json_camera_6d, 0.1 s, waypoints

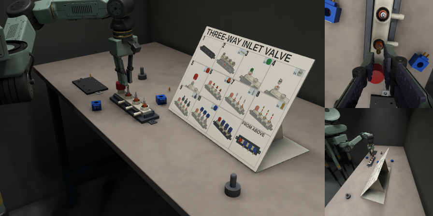R -126 -101 1227, 3 90 44, -77 30 -57, 15. Base. Camera 1391, -2 -90 -44
{"arm": {"position": [-0.126, -0.101, 1.227], "rotation": [0.640, 0.321, -0.698, -0.768, 0.297, -0.567], "gripper": 0.015}, "base": [0.000, 0.000, 0.000]}

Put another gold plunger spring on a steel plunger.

{"arm": {"position": [-0.134, -0.114, 1.234], "rotation": [0.716, 0.288, -0.636, -0.697, 0.330, -0.636], "gripper": 0.020}, "base": [0.000, 0.000, 0.000]}
